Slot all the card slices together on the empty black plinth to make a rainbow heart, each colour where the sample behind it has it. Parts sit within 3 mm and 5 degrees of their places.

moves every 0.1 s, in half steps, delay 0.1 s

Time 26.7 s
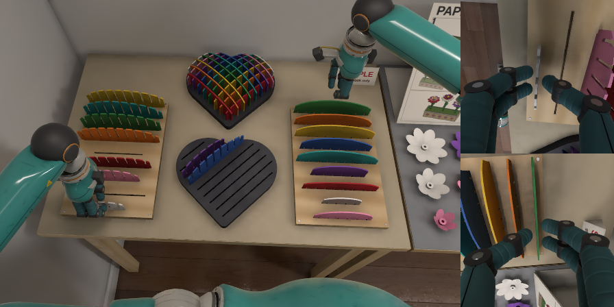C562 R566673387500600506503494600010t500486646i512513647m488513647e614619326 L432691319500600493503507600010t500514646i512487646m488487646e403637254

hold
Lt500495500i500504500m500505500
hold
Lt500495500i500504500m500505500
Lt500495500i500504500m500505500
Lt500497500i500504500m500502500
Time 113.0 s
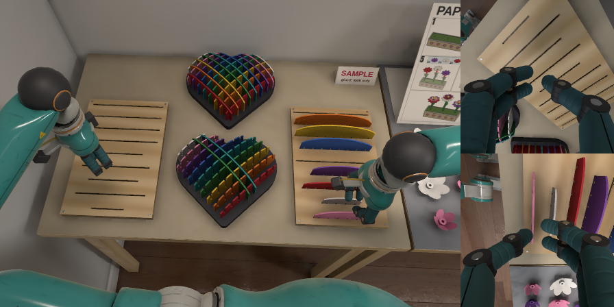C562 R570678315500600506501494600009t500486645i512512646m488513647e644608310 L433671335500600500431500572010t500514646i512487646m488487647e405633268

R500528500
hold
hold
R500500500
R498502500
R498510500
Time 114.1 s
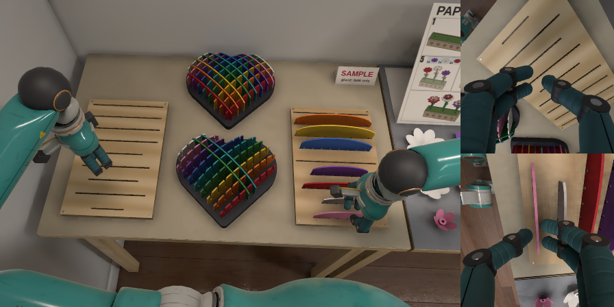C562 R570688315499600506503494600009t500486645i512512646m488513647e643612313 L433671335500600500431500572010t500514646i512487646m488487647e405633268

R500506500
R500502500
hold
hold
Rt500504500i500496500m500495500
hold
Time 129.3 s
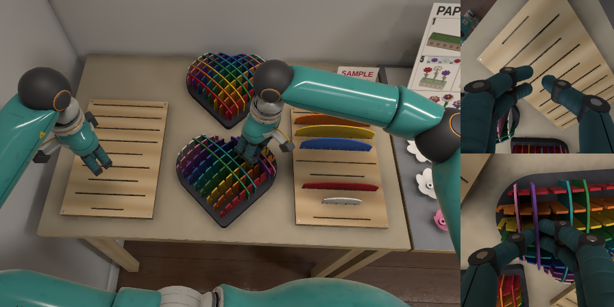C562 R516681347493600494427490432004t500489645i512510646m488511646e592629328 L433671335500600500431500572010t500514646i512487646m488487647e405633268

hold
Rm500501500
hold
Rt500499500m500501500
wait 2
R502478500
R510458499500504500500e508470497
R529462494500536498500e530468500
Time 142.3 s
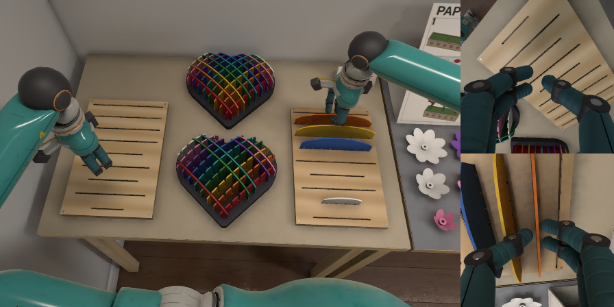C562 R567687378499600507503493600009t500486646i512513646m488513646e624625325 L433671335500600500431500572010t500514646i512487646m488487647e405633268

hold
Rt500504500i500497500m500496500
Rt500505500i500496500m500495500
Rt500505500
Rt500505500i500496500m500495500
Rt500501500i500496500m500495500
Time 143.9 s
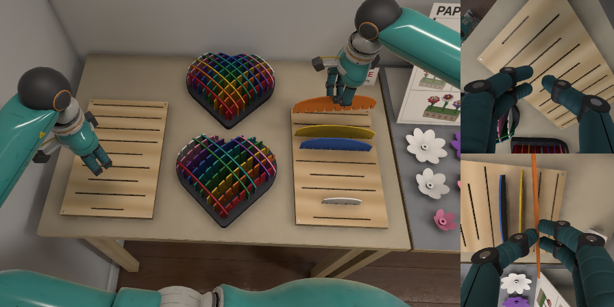C562 R555664372497600507467493594000t500493645i512508646m488507646e618614323 L433671335500600500431500572010t500514646i512487646m488487647e405632268

R396500440500408500500
R396500440500408500500e441504509
R396500440500408500500e434502506
R396500440498408502500e430502502
R396500440498408502500
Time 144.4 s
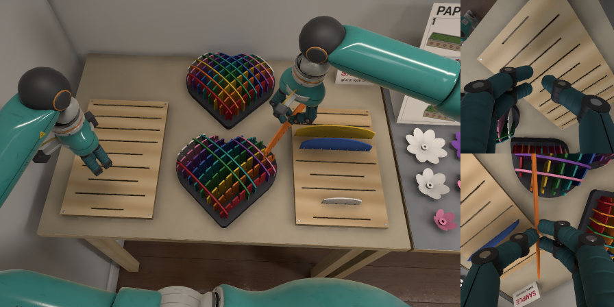C562 R529664356493600502410492542000t500493645i512508646m488507646e601615325 L433671335500600500431500572010t500514646i512487646m488487647e405633268

R396500440500406500500
R397498442500406502500
R397500442500408502500
R399502442500410502500e401506472
R405506445500418502500e406504465
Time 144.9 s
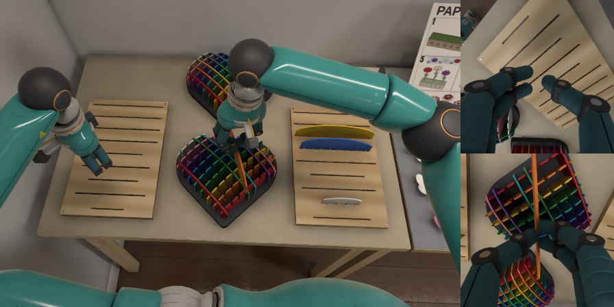C562 R500664340493600496410492457000t500493645i512508646m488507646e575618321 L433671335500600500431500572010t500514646i512487646m488487647e405633268

R434516461500442502500
R465524481502466500500
R487516494
R498506498500496502500
hold
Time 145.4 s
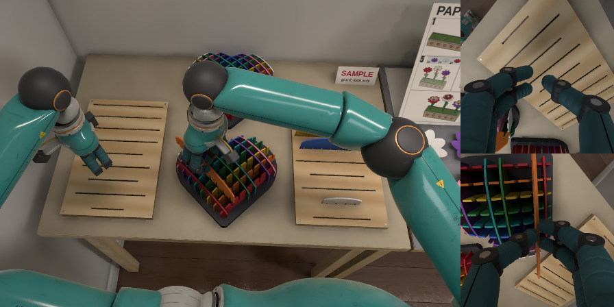C562 R490668334494600494428492431000t500493645i512508646m488507646e565621317 L433671335500600500431500572010t500514646i512487646m488487647e405633268

hold
R500504500500498500500
R502512502502496500500
R502520502
R500522500
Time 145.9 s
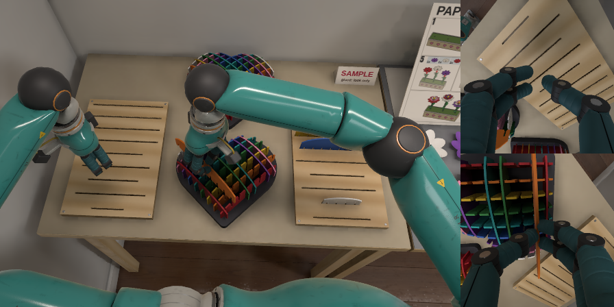C562 R491670334494600495429492430000t500493645i512508646m488507646e566622318 L433671335500600500431500572010t500514646i512487646m488487647e405633268

R500524498
R500524498
R500524500
R500524500
R500524500
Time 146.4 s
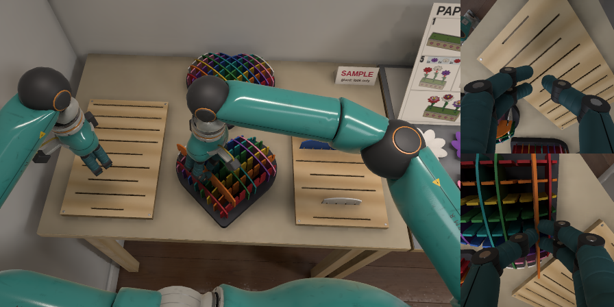C562 R491677334494600495429492430000t500493645i512508646m488507646e567626319 L433671335500600500431500572010t500514646i512487646m488487647e405633268

R500522500
R500516500
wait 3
Rt500510496i500492497m500492497
Rt500501500i500499500m500499500
Rt500499500i500501500m500501500
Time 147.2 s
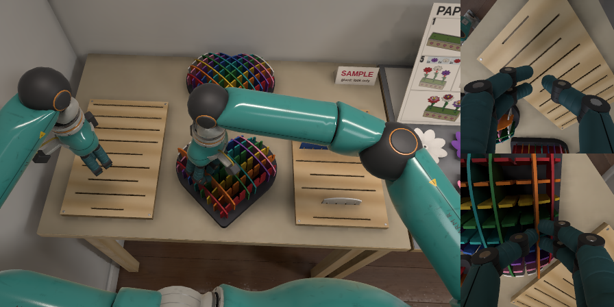C562 R491681334494600495429492430000t500493645i512508646m488508646e567628320 L433671335500600500431500572010t500514646i512487646m488487647e405633268

Rt500498500i500503500m500503500
Rt500497499i500504499m500504499
hold
Rt500497500i500501500m500502500
Rt500497500
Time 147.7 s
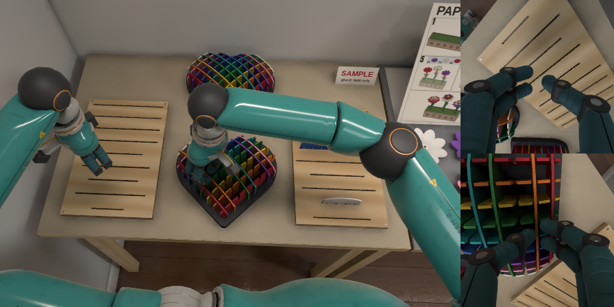C562 R491680334494600495429492430006t500489645i512512646m488512646e567628320 L433671335500600500431500572010t500514646i512487646m488487647e405633268

Ri500500501
hold
hold
hold
hold
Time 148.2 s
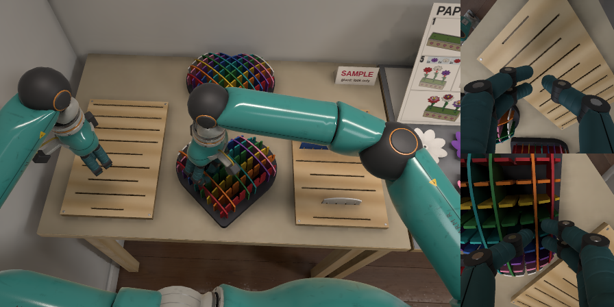C562 R491680334494600495429492430009t500487645i512513647m488513646e567628320 L433671335500600500431500572010t500514646i512487646m488487647e405633268

hold
R502482500
R510464499500506500500e510474499 Le500500502
R536464497500532498500e540466510
R565476490499560496500 Le500500500
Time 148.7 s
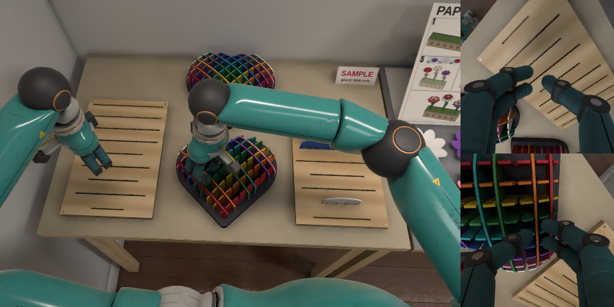C562 R494675334494600496422493438009t500487645i512513647m488513646e571623321 L433671334500600500431500572010t500514646i512487646m488487647e405633269

R585488490499576496500
R595496488499584496500
R599504488497586494500
R597500488499588496500
R597500486499588496500
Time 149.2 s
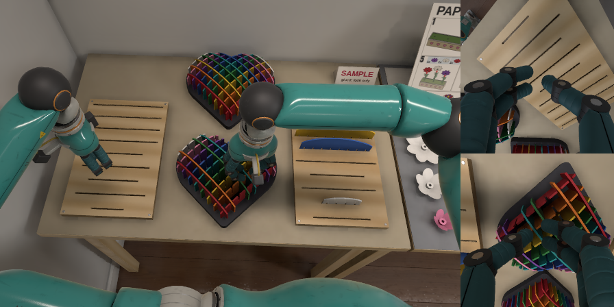C562 R517673331495600499400495503009t500487645i512513647m488513646e597618326 L433671335500600500431500572010t500514646i512487646m488487647e405633268

R597500486500588498500e592476493
R597500488500588498500e591472485
R597498488500588498500
R597500486502586498500
R597500486502586500500
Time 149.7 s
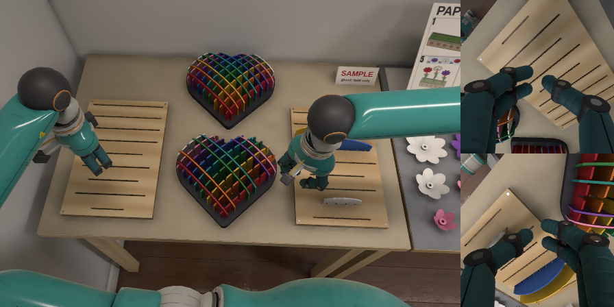C562 R544673327497600503436496576009t500487645i512513647m488513646e623611321 L433671335500600500431500572010t500514646i512487646m488487647e405633268

R595502486502588500500e585480461
R587508487502582500500e577486460
R563528491502558500500e555502474
R538550495500534500500e531518491
R516552500500516500500e511524504
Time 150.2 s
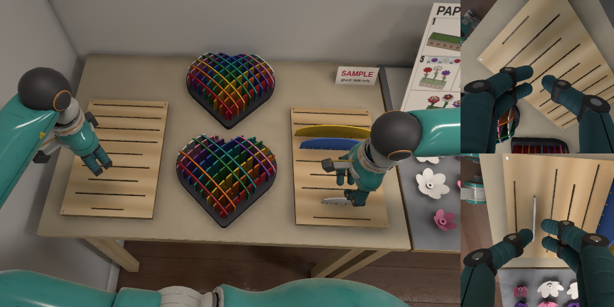C562 R566678324500600506499494600009t500486645i512513647m488513646e641611313 L433671334500600500431500572010t500514646i512487646m488487647e405633268

R504544499e501518508
R500526500e497512507
hold
R500500500
hold
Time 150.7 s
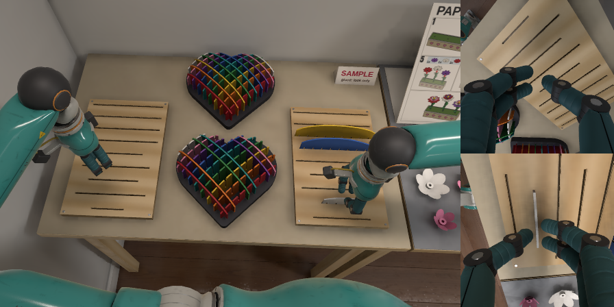C562 R568686324500600506503494600009t500486645i512513647m488513646e641614315 L433671335500600500431500572010t500514646i512487646m488487647e405633268

R500502500
R498510500
R498518500
R500520500500500502500
R500516500
R500514500
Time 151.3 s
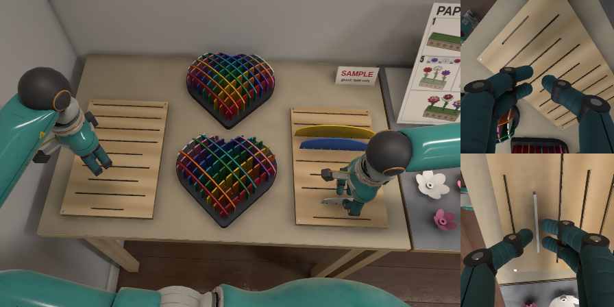C562 R567689324499600506503494600009t500486645i512513647m488513646e641616316 L433671335500600500431500572010t500514646i512487646m488487647e405633268

R500514500
hold
R500502500
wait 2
Rt500504500i500495500m500495500
hold
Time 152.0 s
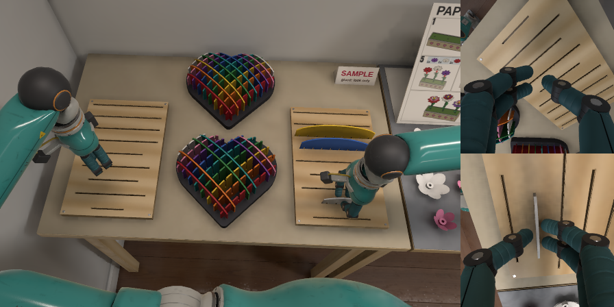C562 R567691324499600506503494600009t500487645i512512647m488512646e641617316 L433671335500600500431500572010t500514646i512487646m488487647e405633268

Ri500495500m500495500
Rt500504500i500495500m500495500
Rt500501500i500499500m500499500
Rt500507497i500494497m500494497
R500492500t500515492i500488494m500489494
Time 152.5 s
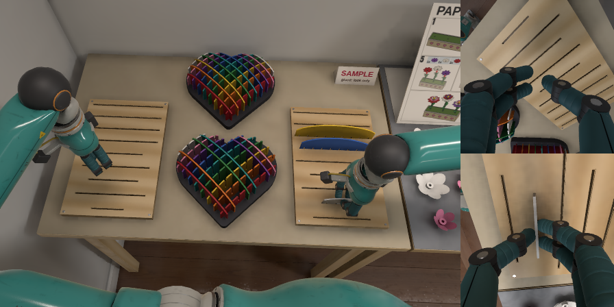C562 R567691324499600506503494600000t500490645i512507647m488508647e641617316 L433671335500600500431500572010t500514646i512487646m488487647e405633268

R500478500t500520489i500484492m500485492
R500456500
R500432500m500485493
R495420505500496500500e497456482
R485418510500486500500
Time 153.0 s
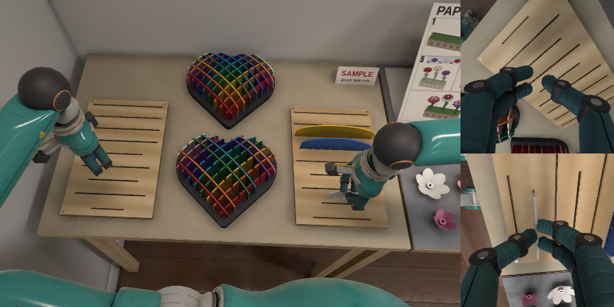C562 R567677325499600507502493600000t500492644i512506646m488506646e642610313 L433671335500600500431500572010t500514646i512487646m488487647e405633268

R473436520500466500500
R462466528500438500500
R451488535500420500500
R445498540500414500500e454520531
R443502541500412500500e454522529
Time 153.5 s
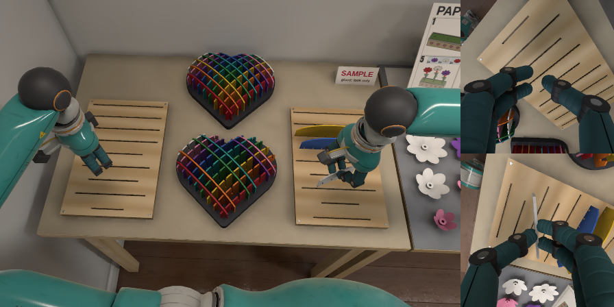C562 R556668333495600505446493584000t500492644i512506646m488506646e632610318 L433671335500600500431500572010t500514646i512487646m488487647e405633268

R443502541500412502500e449524528
R443500541500412502500
R444498543502412502500
R444502543502412502500
R441502541500412502500e434522518
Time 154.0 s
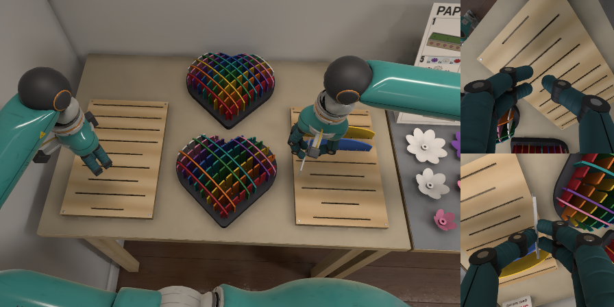C562 R540668344492600500402492515000t500492644i512506646m488506646e617618325 L433671335500600500431499572010t500514646i512487646m488487647e405633268

R441500541500412500500e427516513
R443500541502412502500e425514509
R447506536502418502500e428516504
R456516531500424502500e437518501
R467526523500444502500
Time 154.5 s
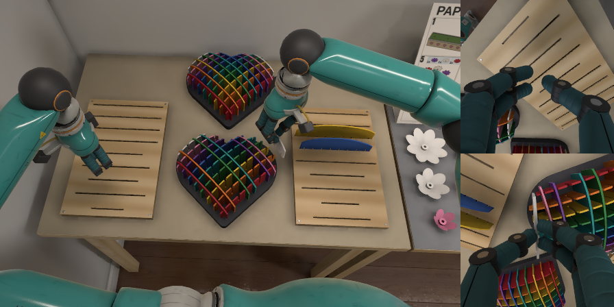C562 R525670354494600494420491441000t500492644i512506646m488506646e596622327 L433671335500600500431500572010t500514646i512487646m488487647e405633269

R482536515502474500500
R491532507
hold
hold
R500500498
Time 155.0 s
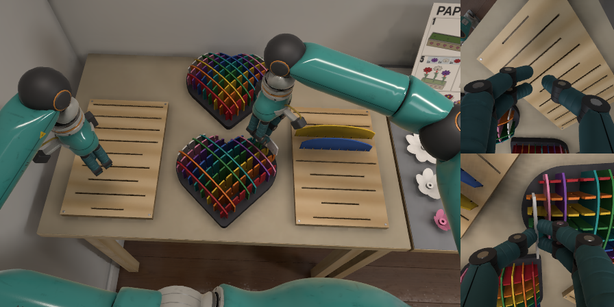C562 R522676356495600494427492432000t500492644i512506646m488506646e593626327 L433671335500600500431500572010t500514646i512487646m488487647e405633269

hold
hold
R500506502502500502500
R500512500502498502500
R502518500
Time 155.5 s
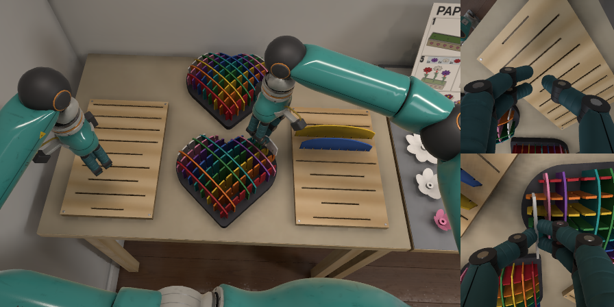C562 R522677356494600495428492431000t500492644i512506646m488506646e594627328 L433671335500600500431500572010t500514646i512487646m488487647e405633269

R500522500
R500526500
R500524500
R500516500
hold
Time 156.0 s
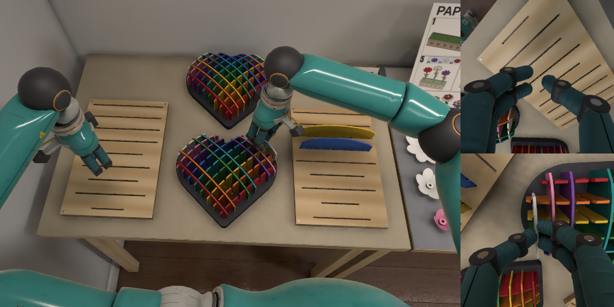C562 R522683356494600495428492431000t500492644i512506646m488506646e594630328 L433671335500600500431500572010t500514646i512487646m488487647e405633269

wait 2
Rt500509496i500492497m500492497
Rt500499500i500499500m500499500
Rt500498500i500501500m500501500
Rt500498500i500503500m500503500
Rt500498499i500504499m500504499
